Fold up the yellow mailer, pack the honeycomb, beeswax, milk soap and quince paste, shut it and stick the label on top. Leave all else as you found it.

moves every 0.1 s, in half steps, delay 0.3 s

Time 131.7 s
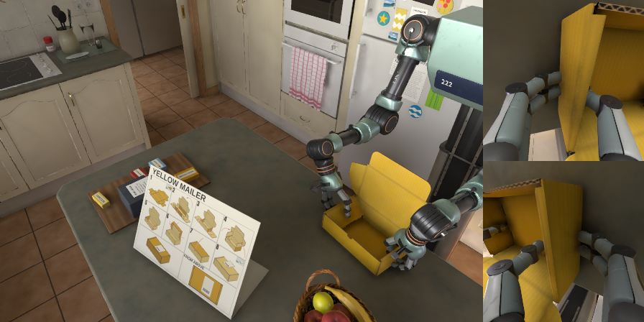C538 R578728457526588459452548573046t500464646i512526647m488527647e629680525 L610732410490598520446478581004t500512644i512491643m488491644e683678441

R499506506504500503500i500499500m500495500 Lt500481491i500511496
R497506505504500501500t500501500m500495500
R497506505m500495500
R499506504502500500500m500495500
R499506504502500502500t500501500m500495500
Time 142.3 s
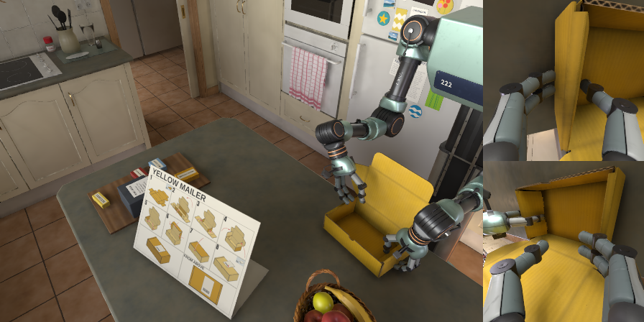C538 R592704446539570440462572559043t500470646i512529647m488529647e633681525 L610731410488597521447476581030t500529645i512482646m488483646e685679441

Lt500487496i500513496m500514496
hold
Lt500486495m500513495
Lt500483493i500513495m500515494
R504498503
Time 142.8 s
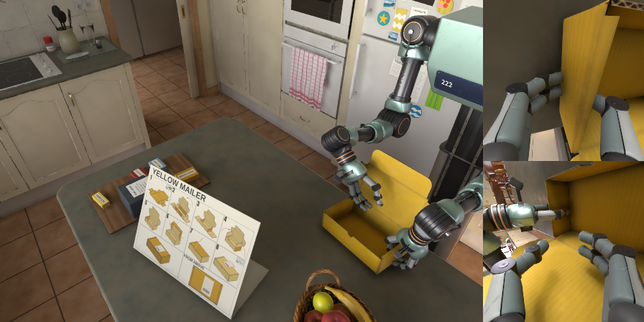C538 R596703443543561434466579551043t500470646i512529647m488529647e636682525 L610731410488597520447476581005t500516643i512494644m488494644e685679441

R503500505 Li500513494m500515493
hold
hold
R490500510504500503500t500502500i500498500m500498500
R478504520507500504500t500506500i500495500m500495500
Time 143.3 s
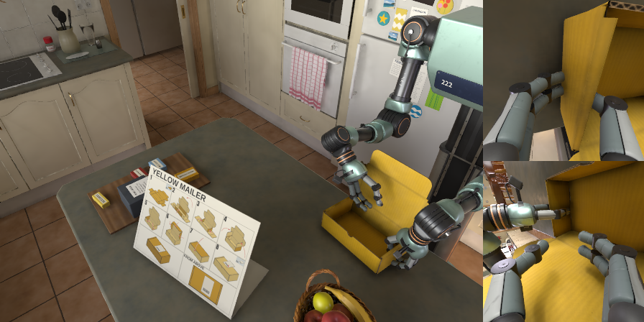C538 R597703443543561434466579551043t500470646i512529647m488529647e636682526 L610731410488597520447476581005t500516643i512494644m488495645e685679441

R472504525507500504500i500495500m500495500
R472504527507500506500t500506500i500495500m500495500 Lt500482492i500514494m500516492
R472506525509500506500t500506500i500495500m500495500
R472506525509500506500t500506500i500495500m500495500
R472504525507500506500t500506500i500495500m500495500
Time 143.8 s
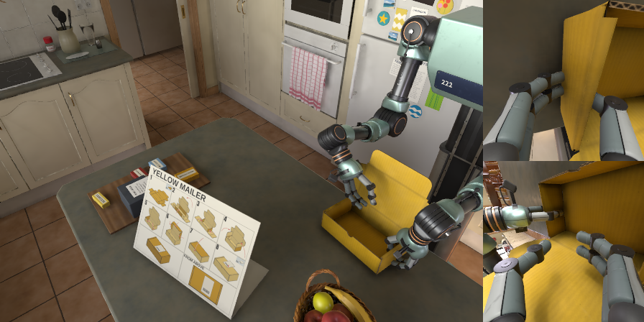C538 R592704447541565437464576555033t500475646i512525647m488525647e631682528 L610731410488597520447476581005t500516643i512494644m488495645e685679441

R473504523507500506500t500506500i500495500m500495500
R473506523509500506500t500506500i500495500m500495500
R472506525509500506500t500506500i500495500m500495500
R475504523507500506500t500506500i500495500m500495500
R477504522507500506500t500506500i500495500m500495500
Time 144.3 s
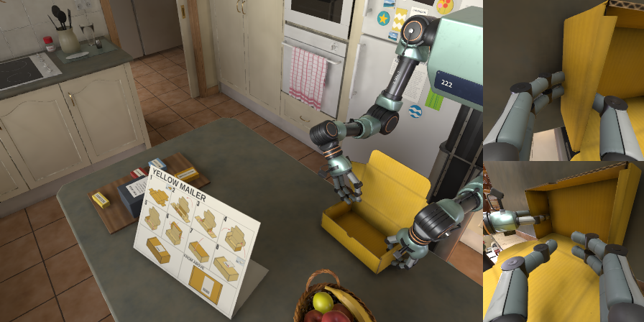C538 R584706453538572442461569560017t500484646i512518647m488518647e625681531 L610731410488597520447476581005t500517644i512495645m488495645e685679441

R487502514t500506500i500495500m500495500
Ri500495500m500495500
Ri500494500m500495500
Ri500494500m500495500
R502498500t500503499i500497499m500498499
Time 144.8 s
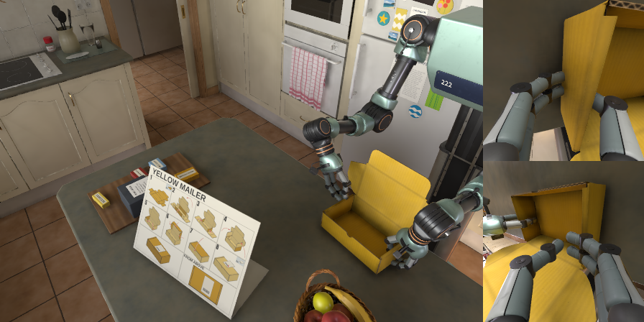C538 R578708458535577446458564564000t500493646i512511647m488510647e622680533 L610731410488597520447476581005t500517644i512495645m488495645e685679441

Rt500509496i500493497m500493497
Rt500514493i500490495m500490495
Rt500514492i500490495m500489495
Rt500506497i500495498m500495498
Rt500501499i500499499m500499499
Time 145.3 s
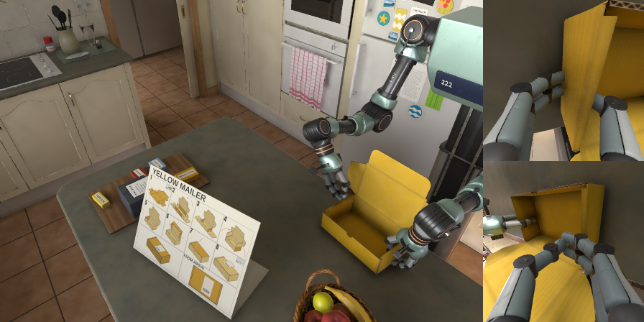C538 R578708458535577446458564564000t500497645i512505646m488505646e622680533 L610731410488597520447476581005t500517644i512495645m488495645e685679441

Rt500499500i500501500m500501500
hold
R502502500
R502512502t500502500i500498500m500499500 L504500501
R501522504500502500500 L504502499
R501526506 L506504499
R501524506t500501499i500499499
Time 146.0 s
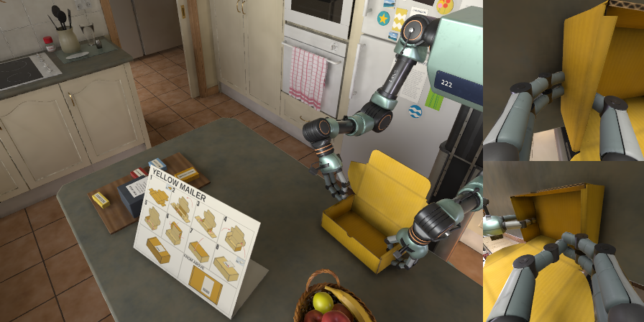C538 R577710458535577446458564564000t500497645i512506646m488506646e622680534 L610731410488597520447476581005t500517644i512495645m488495645e685679441

R501524506t500500499 L504500501
R499520504
R500514502t500502499i500499499 L502500498
R502512502 L505498497t500482493i500514493m500516492
Rt500503499m500502501 L506498491
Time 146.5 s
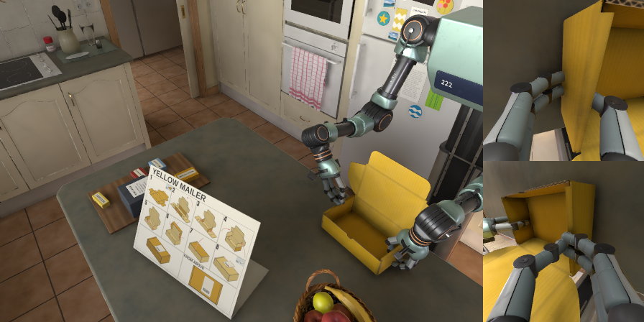C538 R577716460535576446459565564000t500495645i512503645m488503645e623680535 L611732410488597520447476581005t500517644i512495645m488495645e685679441

L509500487
R502508500 L509506486
L508512491t500479491m500516491
Rt500503499 L505520495
L505526495
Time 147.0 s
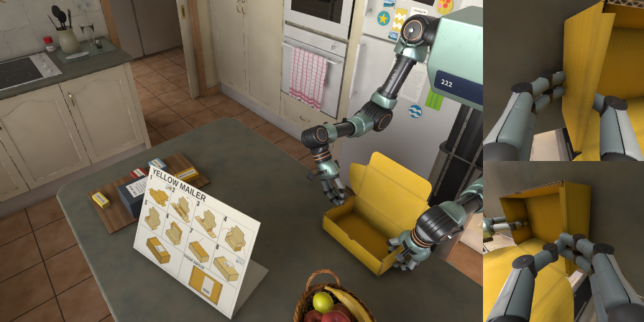C538 R577716460535576445459565564000t500495645i512502644m488502644e622680535 L612732409488597521447476581004t500518645i512496644m488497644e686679439

Ri500502501m500503501 L505524497t500477489m500513494
Rt500502499 L505524497
hold
hold
R503494495
